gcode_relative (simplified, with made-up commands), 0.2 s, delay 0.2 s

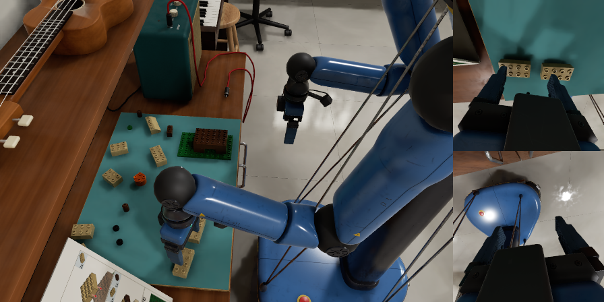R 191 -216 741, 0 0 -100, 0 -100 0, 94. L 445 200 764, 0 -1 -100, -29 -96 1, 76. Base. Camera 331 558 1510, 4 -65 -76, -100 -8 1

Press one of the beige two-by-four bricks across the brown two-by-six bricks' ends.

T2 G91 G1 X-0.2 Y4.2 Z-0.6 A0.1 B0.1 C0.6 S76.4
